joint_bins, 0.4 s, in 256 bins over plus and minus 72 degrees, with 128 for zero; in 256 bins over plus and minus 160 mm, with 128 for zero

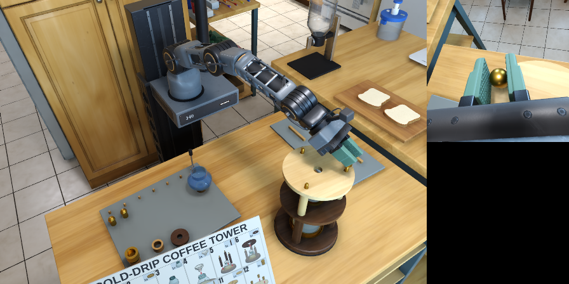R joints -5 61 33 24 29 152, 840 107 1198, 82 28 -50, 32 -95 0, 22. Torso joints 592. Base. Camera 1201 -455 1837, -65 32 -69, 50 86 -7

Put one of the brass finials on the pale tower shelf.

128 128 135 133 122 122 1 128 128 128 128
